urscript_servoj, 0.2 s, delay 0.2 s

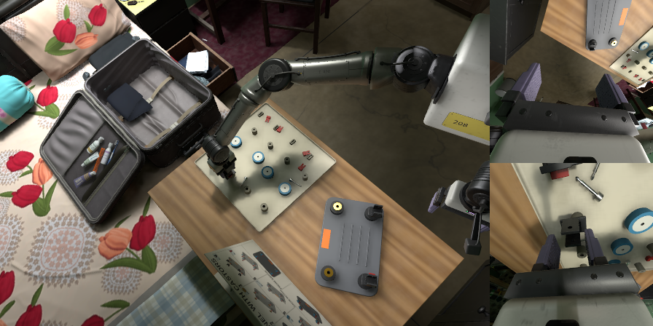R joints 67 75 -107 57 109 -54 -95, 386 -724 86, 1 0 -100, -94 33 -1, 43. L joints 106 16 -83 114 109 -94 100, 369 -18 465, 0 0 -100, 0 -100 0, 94. Torso joints 461. Base. Camera 753 -222 1299, -31 -33 -89, -48 87 -15
servoj([1.1656, 1.3156, -1.8709, 0.9942, 1.9105, -0.9351, -1.6547]) # right
rq_move(137) # right
servoj([1.8541, 0.2767, -1.4481, 1.9851, 1.9020, -1.6395, 1.7368]) # left
rq_move(0) # left
set_torso([0.461])
set_base([0.000, 0.000, 0.0000])

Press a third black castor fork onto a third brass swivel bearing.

servoj([1.1111, 1.2705, -1.8633, 0.9288, 1.9521, -0.9153, -1.6717]) # right
set_base([0.000, 0.000, 0.0003])
